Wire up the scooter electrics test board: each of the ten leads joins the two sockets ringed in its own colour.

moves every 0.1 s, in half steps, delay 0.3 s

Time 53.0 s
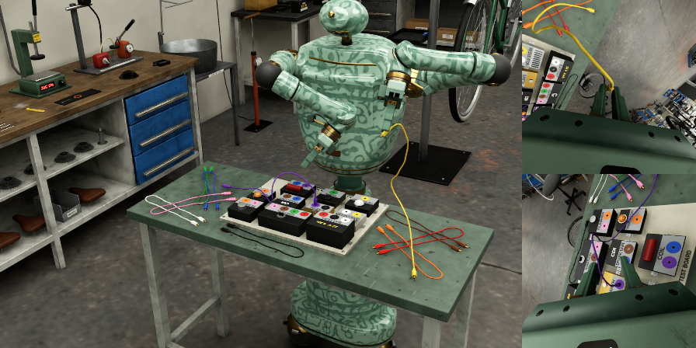C525 R528712707434572479507534594040e502635726 L580654635470581449485444419011e667625675

hold
R490488507491514501500 L499528510509486496500
R482480512482528502500 L497556521518474491500
R475478514478532502500e502482503 L493568526522470486500
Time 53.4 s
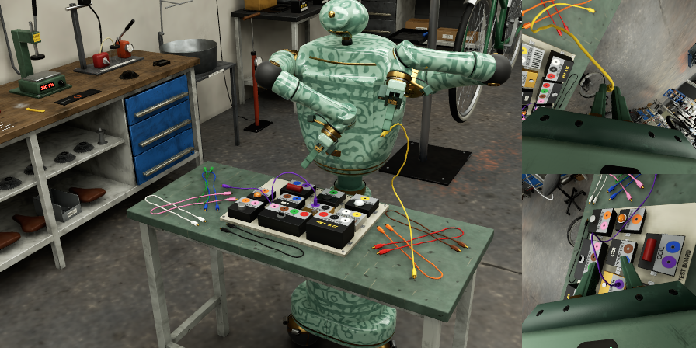C525 R528712707434572479507534594040e502635726 L580654635470581449485444419011e667625675

R474478515476532504500e500476504 L493566526522470486500
R475478516476532504500e499476506 L496566527523468488500
R476478518476534504500e499478506 L497566525521468489500
R475480516476532504500e494480506 L496566527521468489500
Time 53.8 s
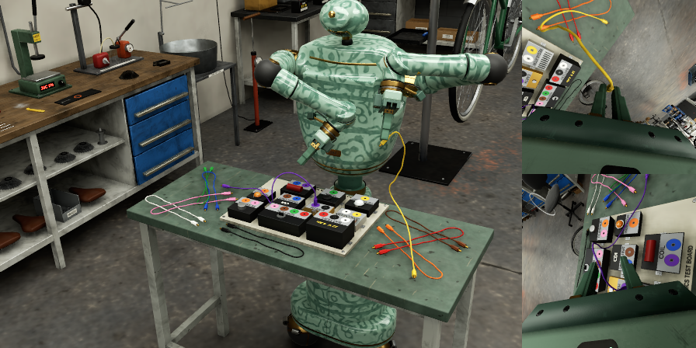C525 R525709709430569482521544587040e501633726 L580664639482587455494453412011e662623672

R475482516476532504500 L496566527522470486500
R475484516476532504500e490484507 L496564527520470487500
R475484516476530504500e493482507 L496564527521470489500
R473482517474530505500e491482508 L494564528521470489500
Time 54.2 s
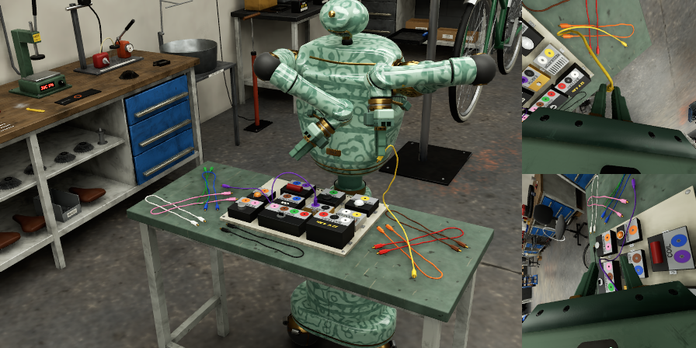C525 R519704712425565488539559571040e501628728 L579678644500594467513467406011e652621667

R473484517474530505500e491482508 L494564528521468489500
R472486516474530505500e487484509 L492562529521468489500
R473486517474530505500e484492508 L494560530521470489500
R473488517474530505500e487488509 L492562532521470489500
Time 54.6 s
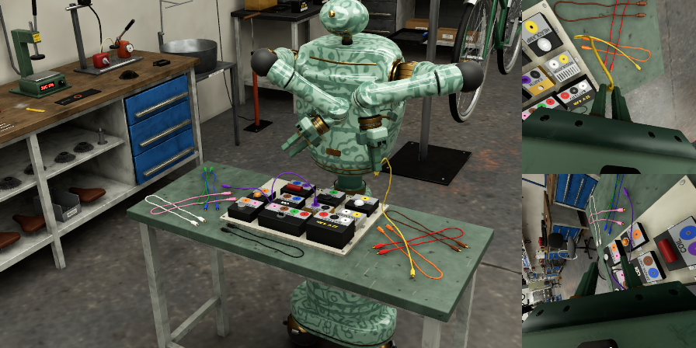C525 R514701715421561494551571548040e499625729 L578692650515598484531480407011e642625662

R473488517473530503500e488486510 L492560532521470489500
R473488517473530503500e483490511 L490560533521470489500
R473490517474528505500e483488511 L491558534521470489500
R473490517474528505500e483490511 L491558537521468489500
